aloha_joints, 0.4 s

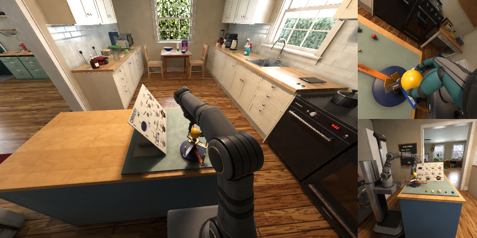R joints -11 17 3 83 -22 97 130, 451 27 1033, 8 16 -98, -41 -89 -18, 45, tips 9 11 104, 21 68 105, 6 69 105. Torso joints 495. Base. Head -5 39. Camera 24 152 1478, 77 -7 -63, -9 -100 0
[-0.184, 0.292, 0.058, 1.454, -0.378, 1.688, 2.261, 0.56, 0.009, 0.011, 0.104, 0.021, 0.068, 0.105, 0.006, 0.069, 0.105, 0.495, 0.000, 0.000, 0.000, -0.086, 0.687]

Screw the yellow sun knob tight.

[-0.169, 0.466, -0.056, 1.215, -0.055, 1.926, 2.961, 0.30, 0.018, 0.030, 0.101, 0.019, 0.057, 0.104, 0.005, 0.059, 0.103, 0.495, 0.000, 0.000, 0.000, -0.084, 0.687]
